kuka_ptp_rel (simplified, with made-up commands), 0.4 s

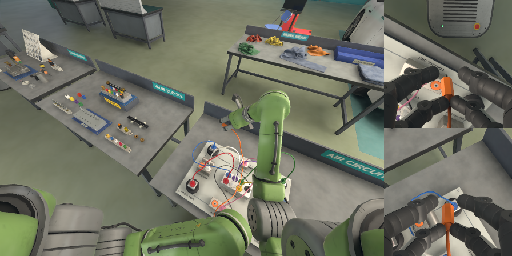R joints 3 -32 96 66 64 -126 107, 530 -140 388, 46 30 -83, 55 -84 0, 20, tips 19 -18 147, 18 18 147, -18 9 146, -18 -10 147. L joints -82 -54 87 82 57 -151 51, 142 -77 238, 8 -1 -100, 1 100 0, 19, tips 18 18 147, 18 -17 146, -18 -6 143, -18 10 146. Torso joints 807. Base. Camera 107 3 868, 63 2 -78, 3 -100 0

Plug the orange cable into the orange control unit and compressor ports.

R: PTP_REL {A1 -4.48, A2 7.74, A3 -2.14, A4 -7.36, A5 -0.58, A6 -6.21, A7 5.66}
L: PTP_REL {A1 0.82, A2 1.69, A3 -6.33, A4 2.85, A5 -9.35, A6 5.83, A7 -16.93}
L: GRIP(18.6)
SET_torso({t1 -2.0})
